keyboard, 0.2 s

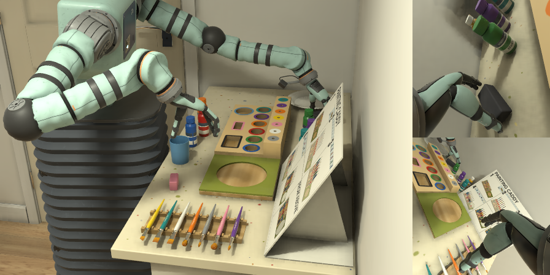R -49 569 1194, 0 100 0, 99 0 13, 81, tips 13 -10 103, 18 89 104, 3 90 105. L 362 745 1681, 22 96 17, -59 0 81, 81, tips 13 8 104, 18 -87 105, 3 -87 105. Base. Camera 780, -2 44 90, 100 3 0

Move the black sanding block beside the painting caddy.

L> f5 x11 thumb 0 -5 0 index 0 5 0 middle 0 4 0
